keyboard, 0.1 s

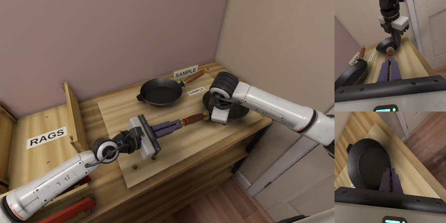R 227 501 438, 28 90 33, -33 41 -85, 5. L 38 452 370, 79 26 55, 48 29 -83, 5. Head -16 46. Camera 540, 0 72 69, 100 0 0

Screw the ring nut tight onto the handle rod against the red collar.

R> x5 L> i9 e3 j6 x5
